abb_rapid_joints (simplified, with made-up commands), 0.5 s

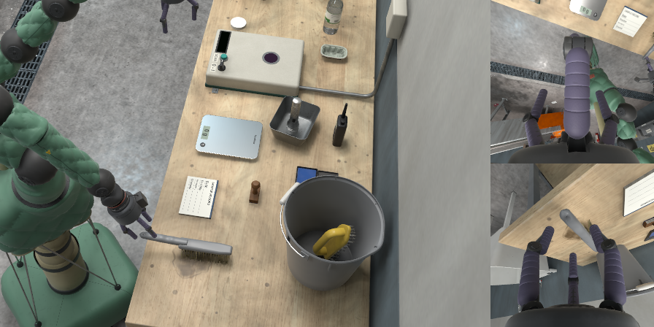R joints 56 -51 56 128 -42 8 26, 209 -430 115, 29 -29 -91, 71 71 0, 63. L joints -35 56 -10 34 -18 111 30, 568 -66 473, 0 0 -100, 0 -100 0, 102. Torso joints 297. Camera -116 -1249 1649, 38 45 -81, 80 -60 4
T_ROB_R: MoveAbsJ [55.6,-50.6,56.3,127.9,-42.5,7.7,26.5], v10, fine, tool0;
T_ROB_R: g_MoveTo 63.0;
T_ROB_L: MoveAbsJ [-34.8,56.5,-10.1,33.6,-17.6,110.9,30.1], v10, fine, tool0;
T_ROB_L: g_MoveTo 102.0;
Set_torso [296.8];

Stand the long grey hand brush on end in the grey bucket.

T_ROB_R: MoveAbsJ [57.1,-52.3,73.1,115.5,-54.4,5.2,37.4], v150, fine, tool0;
T_ROB_L: MoveAbsJ [-34.8,56.6,-10.1,33.5,-17.6,110.9,30.1], v10, fine, tool0;
